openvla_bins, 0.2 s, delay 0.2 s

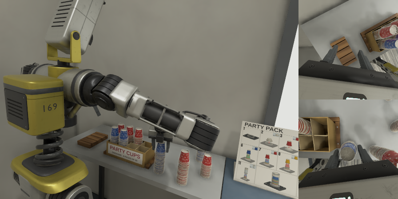R 56 238 900, 0 87 50, 97 12 -20, 57. L -326 81 1163, 31 88 37, 40 23 -89, 63. Base. Camera 555, 7 -97 -22

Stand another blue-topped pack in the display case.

128 131 129 128 128 128 123 128 128 128 128 128 128 146 128 128 128
